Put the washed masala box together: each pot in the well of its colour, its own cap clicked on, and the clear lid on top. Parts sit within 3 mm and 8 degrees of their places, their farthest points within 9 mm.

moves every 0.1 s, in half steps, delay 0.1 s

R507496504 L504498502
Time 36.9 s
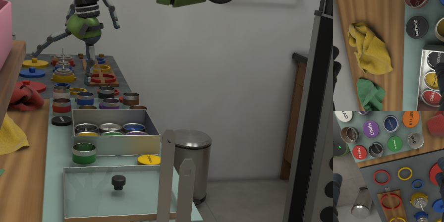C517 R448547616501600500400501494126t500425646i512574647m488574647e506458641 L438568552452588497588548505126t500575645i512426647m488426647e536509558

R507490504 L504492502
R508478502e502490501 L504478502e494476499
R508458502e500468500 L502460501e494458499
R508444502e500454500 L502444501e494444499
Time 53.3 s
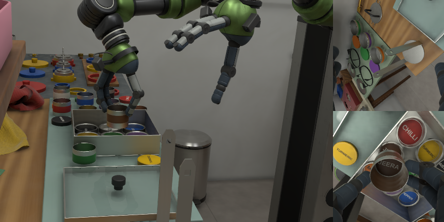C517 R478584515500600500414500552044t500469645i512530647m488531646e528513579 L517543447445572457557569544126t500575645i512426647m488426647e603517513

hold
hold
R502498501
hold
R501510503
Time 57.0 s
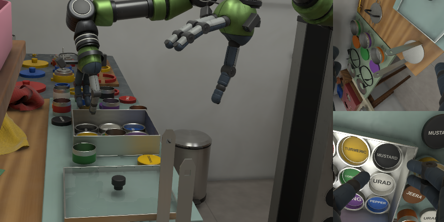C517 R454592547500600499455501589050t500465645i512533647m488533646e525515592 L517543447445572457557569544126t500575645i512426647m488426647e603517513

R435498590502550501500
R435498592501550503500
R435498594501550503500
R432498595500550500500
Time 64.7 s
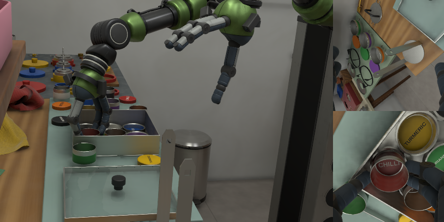C517 R461599513501600501555499583044t500469645i512530646m488530647e532515582 L517543447445572457557569544126t500575645i512426647m488426647e603517513

R504498505t500500501i500499500m500499500
Rt500498500i500501500m500501500
R503498504t500498500i500502500m500502500
R501492503i500502500m500502500
R501482503
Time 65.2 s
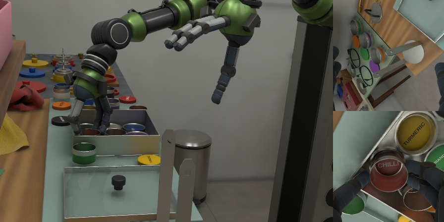C517 R461599514500600501555499583048t500466645i512532646m488532647e533515582 L517543447445572457557569544126t500575645i512426647m488426647e603517513

R502466501
R502458505
R499464522m500501500
R495478547i500501500
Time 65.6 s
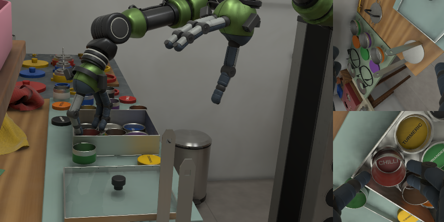C517 R461595514500600501555499583049t500466645i512532646m488533647e534516583 L517543447445572457557569544126t500575645i512426647m488426647e603517513

R487490577499502502500
R483494600
R481496617497504501500t500499500
R479496625497504501500
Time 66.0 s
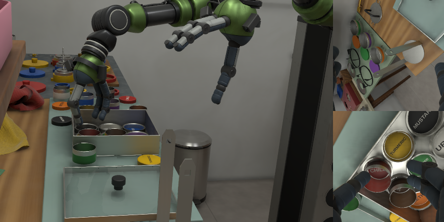C517 R459592526500600500556500583050t500466645i512533646m488533647e539519591 L517543447445572457557569544126t500575645i512426647m488426647e603517513

R480498628500504500500
R478498627500504500500
R479498625502504501500
R479498621502504501500
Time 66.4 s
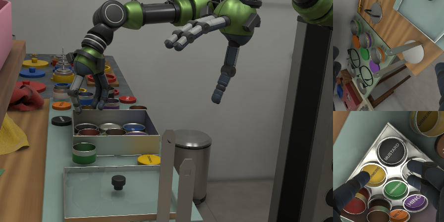C517 R456592544500600499557501582051t500465645i512533646m488533647e542520597 L517543447445572457557569544126t500575645i512426647m488426647e603517513

R483498605502504501500
R487498582
R493498551
hold
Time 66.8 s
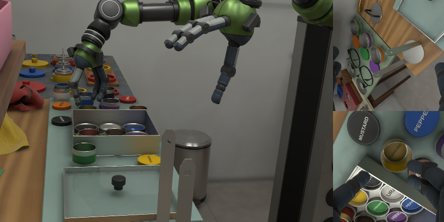C517 R453591563500600499559501581051t500465645i512533646m488533647e545521601 L517543447445572457557569544126t500575645i512426647m488426647e602517513

hold
hold
hold
hold
hold
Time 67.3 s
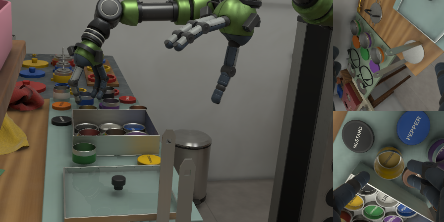C517 R452591565500600500559500580051t500465645i512533646m488533647e545521601 L517543447445572457557569544126t500575645i512426647m488426647e602517513

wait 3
R503520499t500497500i500503500m500503500
R503538499501502498500
R503548499
R503544499
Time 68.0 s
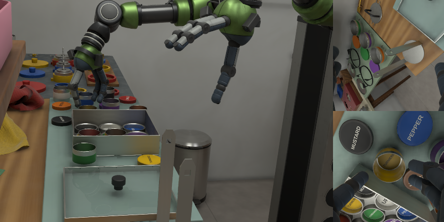C517 R453596565500600500560500580055t500463645i512536646m488536647e544520601 L517543447445572457557569544126t500575645i512426647m488426647e602517513

R502528501
R502514501
hold
hold
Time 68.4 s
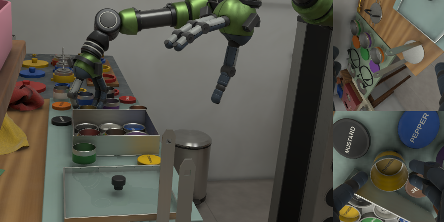C517 R453600565501600500560499580056t500463645i512536646m488536647e543520600 L517543447445572457557569544126t500575645i512426647m488426647e602517513

hold
Rt500505500i500495500m500495500
hold
Rt500505500i500495500m500495500
Rt500505500i500495500m500495500
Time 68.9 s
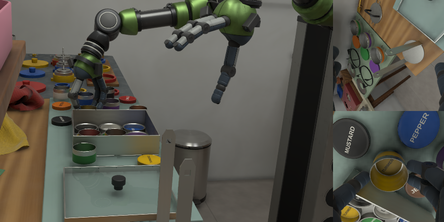C517 R453600565500600500560499580049t500467645i512532646m488532647e543520600 L517543447445572457557569544126t500575645i512426647m488426647e603517513

Rt500500501i500500501m500495500
Rt500499500m500499500
Rt500505499i500497499m500498499
Rt500510498i500493499m500495499
Rt500513497i500491498m500492498
Rt500511497
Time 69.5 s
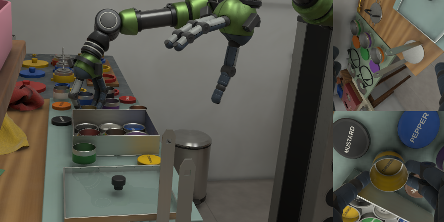C517 R453600565500600500560499580044t500469645i512531647m488530646e543520600 L517543447445572457557569544126t500575645i512426647m488426647e602517513

R502488501t500511497i500490498m500490498
R502466501
R502438496
R503408490499498502500
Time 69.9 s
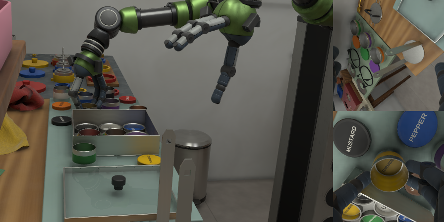C517 R453596565500600500560500580044t500470645i512531647m488530646e544520601 L517543447445572457557569544126t500575645i512426647m488426647e602517513

R507402470497496501500
R513416439497492501500
R517448411500492500500
R520478390500490500500
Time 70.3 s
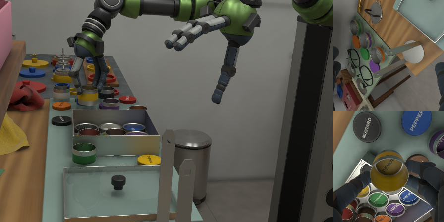C517 R454583559500600499558501581044t500470645i512531647m488530646e546521601 L517543447445572457557569544126t500575645i512426647m488426647e603517513

R521502379500492500500
R520514376498492499500
R522516386498492499500
R517512407
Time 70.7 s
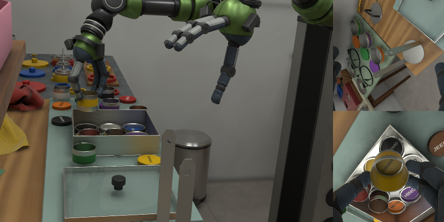C517 R456583539500600500554500584044t500470645i512531647m488530646e542520596 L517543447445572457557569544126t500575645i512426647m488426647e602517513

R515508435
R508504465499498502500
R505502487
hold
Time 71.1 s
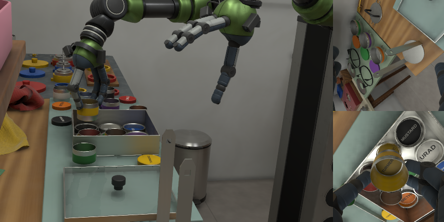C517 R458585529500600500552500585044t500470645i512531647m488530646e539519592 L517543447445572457557569544126t500575645i512426647m488426647e603517513

hold
hold
R501522503499500497500
R500544504
R500560504501500498500
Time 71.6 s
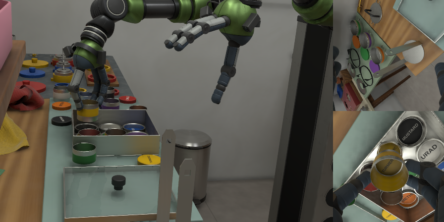C517 R458586529500600499552500585043t500470645i512531647m488530646e538518591 L517543447445572457557569544126t500575645i512426647m488426647e603517513

R501562503
R502554501
R504544502
hold
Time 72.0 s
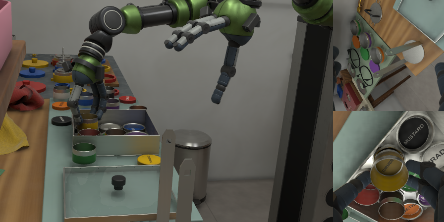C517 R458596529501600500552500585043t500470645i512531647m488530646e536518590 L517543447445572457557569544126t500575645i512426647m488426647e603517513

R501512503
hold
R502500501
hold
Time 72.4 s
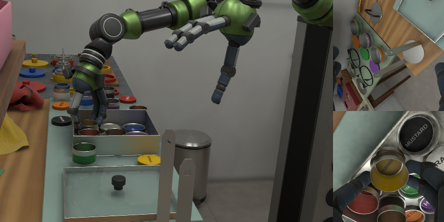C517 R458599529501600500552500585043t500470645i512531647m488530646e536518590 L517543447445572457557569544126t500575645i512426647m488426647e603517513

hold
R503500504t500505499i500495499m500495499
R504500505t500501500i500499500m500499500
Rt500499500i500502500m500502500
R503496504t500498500i500503500m500503500
R503490504
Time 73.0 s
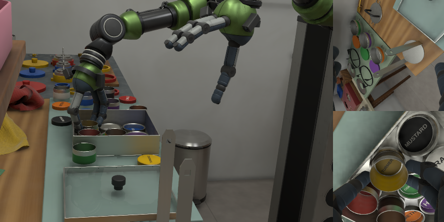C517 R458599529501600500552500585047t500467645i512532647m488531647e536518590 L517543447445572457557569544126t500575645i512426647m488426647e603517513

R501482503i500501500
R502468501
R502458505
R506464526500492500500
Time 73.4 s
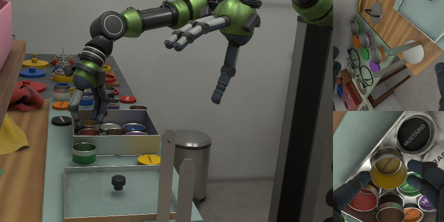C517 R458596530501600500552500585049t500467645i512534647m488533647e537518591 L517543447445572457557569544126t500575645i512426647m488426647e603517513

R510478553500484500500t500499500m500501500
R515490588500472500500
R517494614500462500500
R520496630500454500500
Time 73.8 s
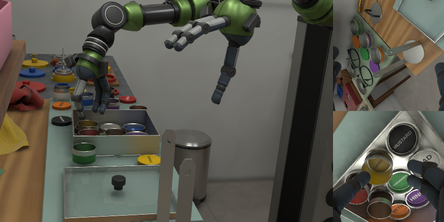C517 R460592539501600500543500590050t500466645i512534647m488533647e542520596 L517543447445572457557569544126t500575645i512426647m488426647e603517513

R521498632500452500500
R521498632500450500500
R519498631501450503500
R521498632502450501500
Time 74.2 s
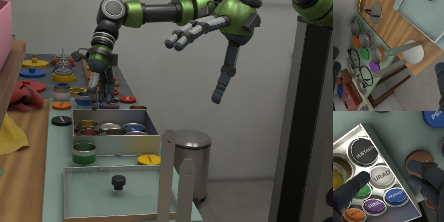C517 R462592557501600500521500598051t500466645i512534647m488533647e547521601 L517543447445572457557569544126t500575645i512426647m488426647e602517513

R521498632502452501500
R519498615500460500500
R514498595500468500500
R510498560
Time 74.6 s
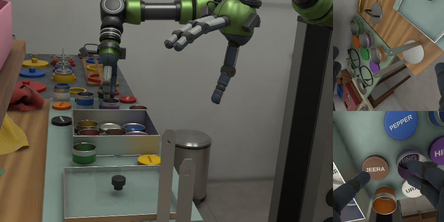C517 R466592580500600499492501600051t500466645i512534647m488533647e550521604 L517543447445572457557569544126t500575645i512426647m488426647e602517513

R506498531503490499500
hold
hold
hold
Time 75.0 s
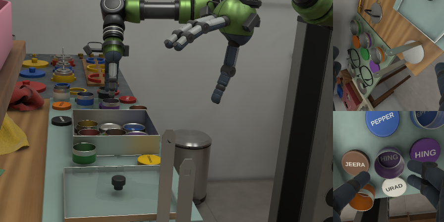C517 R467591586500600500486500599051t500466645i512534647m488533647e549521604 L517543447445572457557569544126t500575645i512426647m488426647e602517513

R502520501t500497501i500503500m500503500
R502538501
R502548501t500497500
R502542501
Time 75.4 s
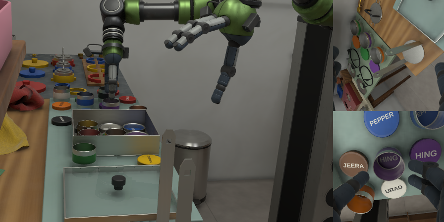C517 R467595586500600500486500599055t500463646i512536647m488535647e548521604 L517543447445572457557569544126t500575645i512426647m488426647e602517513

R502528501
hold
hold
R503500499
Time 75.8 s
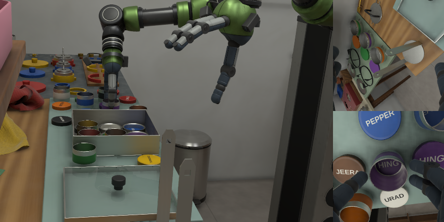C517 R467600586500600500486500599057t500462645i512536647m488536646e547521604 L517543447445572457557569544126t500575645i512426647m488426647e602517513

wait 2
Rt500505500i500495500m500495500
hold
Rt500505500i500495500m500495500
Rt500505500i500495500m500495500
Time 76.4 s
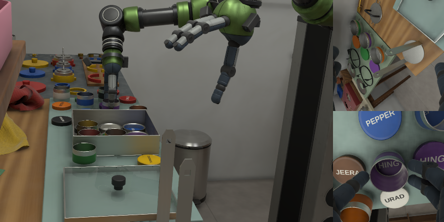C517 R467600586500600500486500599049t500466645i512533647m488532647e547521604 L517543447445572457557569544126t500575645i512426647m488426647e602517513

Rt500505500i500495500m500495500
Rt500501500i500499500m500499500
Rt500504499i500497499m500497499
Rt500509498i500494498m500494498
Rt500512497i500491498m500491498
hold
R502488501
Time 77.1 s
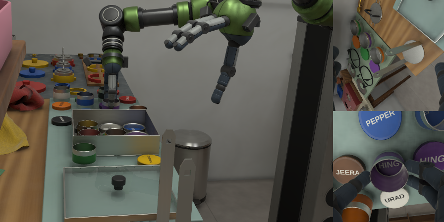C517 R467600586500600500486500599044t500469645i512530646m488530646e547521604 L517543447445572457557569544126t500575645i512426647m488426647e602517513

R503466499i500491498m500491498
R509440489500494500500
R516418470500484500500
R527420446501472498500
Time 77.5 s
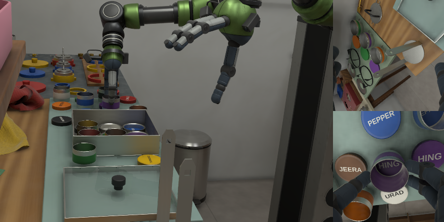C517 R467594585500600500484500599044t500469645i512530646m488530646e550521604 L517543447445572457557569544126t500575645i512426647m488426647e602517513

R537440424500462500500
R543466410500456500500
R547484402500454500500
R547494402498454499500
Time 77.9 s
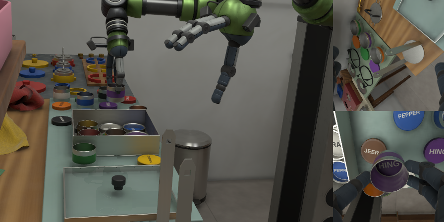C517 R472585575500600501468499595044t500469645i512530646m488530646e551521603 L517543447445572457557569544126t500575645i512426647m488426647e602517513

R548498405498454499500
R548500405498454499500
R549500403500454500500
R548500401500454500500
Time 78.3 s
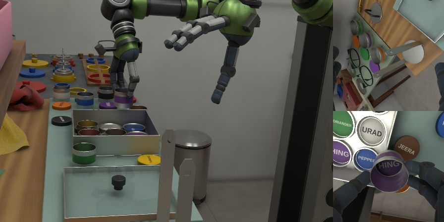C517 R479585559500600501444499583044t500469645i512530646m488530646e550521602 L517543447445572457557569544126t500575645i512426647m488426647e602517513

R549498399498454499500
R548498405498460499500
R541498417498466499500
R530500441498476499500
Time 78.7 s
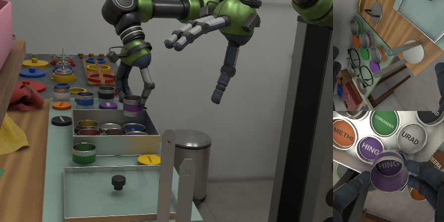C517 R487585541500600501423499564044t500469645i512530646m488530646e546520597 L517543447445572457557569544126t500575645i512426647m488426647e602517513

hold
hold
R504498497
hold
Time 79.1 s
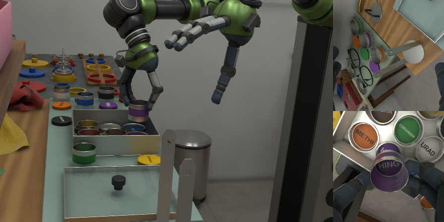C517 R490585535500600500419500558044t500469645i512530646m488530646e545520595 L517543447445572457557569544126t500575645i512426647m488426647e602517513

hold
R502522501
R499544502
R499560502
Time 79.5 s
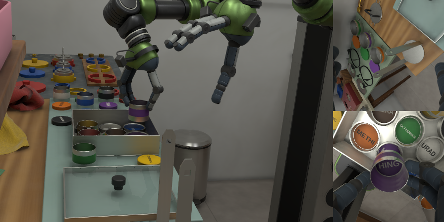C517 R490586535500600500418500558044t500469645i512530646m488530646e544520595 L517543447445572457557569544126t500575645i512426647m488426647e602517513

R499560502
R502552501
R502542501
R504526502
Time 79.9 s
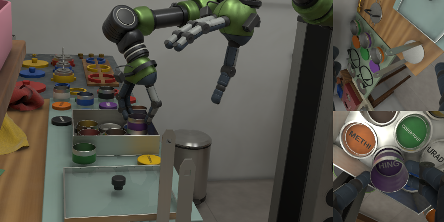C517 R489595535500600500418500558044t500469645i512530646m488530646e543520594 L517543447445572457557569544126t500575645i512426647m488426647e602517513

hold
R502504501
hold
hold
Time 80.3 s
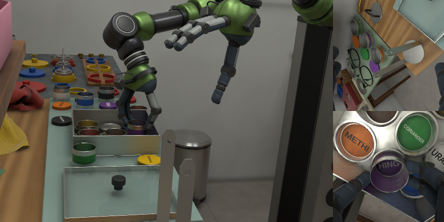C517 R489599535500600500419500558044t500469645i512530646m488530646e543520594 L517543447445572457557569544126t500575645i512426647m488426647e602517513

hold
R501500503t500505499i500496499m500495499
R498498504t500501500i500499500m500499500
Rt500499500i500502500m500502500
Rt500498500i500502500m500502500
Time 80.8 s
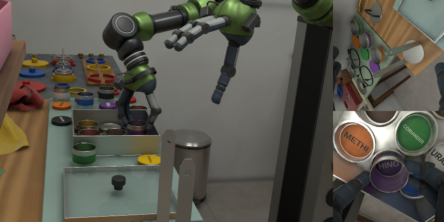C517 R489599535500600500419500558046t500468645i512530647m488531646e542520593 L517543447445572457557569544126t500575645i512426647m488426647e602517513

R501492503i500502500m500502500
R502482501
R502468501
R502458505500502500500
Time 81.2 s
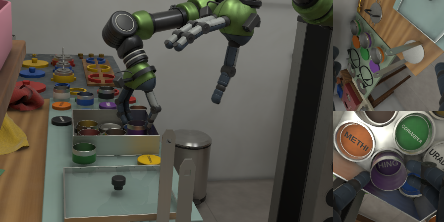C517 R489597535500600500419500558049t500466645i512532647m488533646e543520594 L517543447445572457557569544126t500575645i512426647m488426647e602517513

R501464528i500501500
R500478557500506500500
R498490595500508500500
R497496622500512500500t500499500
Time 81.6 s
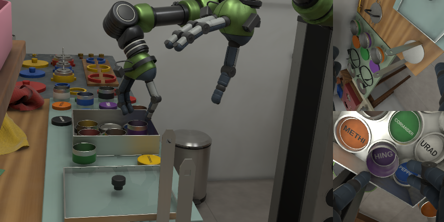C517 R489592542500600500420500560050t500466645i512533647m488533646e547521598 L517543447445572457557569544126t500575645i512426647m488426647e602517513

R496496639502512501500
R498496640502512501500
R498498624502510501500
R498498599502508501500
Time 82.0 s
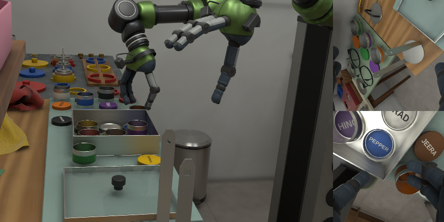C517 R488591564500600500424500565050t500465645i512533647m488533646e555521603 L517543447445572457557569544126t500575645i512426647m488426647e602517513

R499498564
hold
R502500513
hold
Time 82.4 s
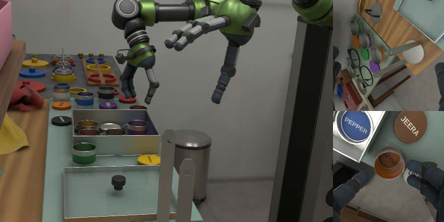C517 R488591572500600500426500567050t500465645i512533647m488533646e558521604 L517543447445572457557569544126t500575645i512426647m488426647e602517513

R502500501
hold
R500510500t500497500i500503500m500503500
R500528500
R500542500i500503500m500503500
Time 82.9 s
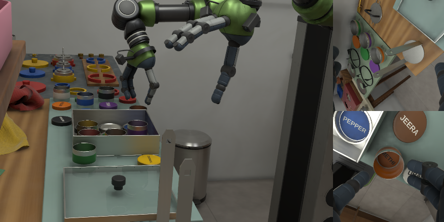C517 R488593572500600500426500567054t500463645i512535647m488535646e557521604 L517543447445572457557569544126t500575645i512426647m488426647e602517513

R502546501
R502538501
hold
hold
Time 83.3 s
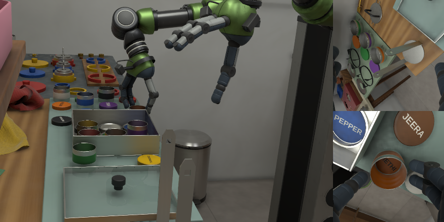C517 R488599572500600501426500567056t500463645i512536647m488536646e556521604 L517543447445572457557569544126t500575645i512426647m488426647e602517513

hold
hold
Rt500504500i500496500m500496500
Rt500505500i500495500m500495500
Ri500495500
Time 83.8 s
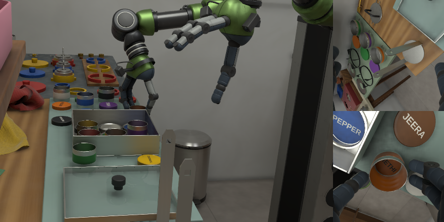C517 R488600572500600500426500567051t500465645i512534647m488534646e556521604 L517543447445572457557569544126t500575645i512426647m488426647e602517513

Rt500504500i500495500m500495500
Rt500504500i500495500m500495500
Rt500499500i500495500m500501500
Rt500503500i500498500m500498500
Rt500508498i500496499m500495499
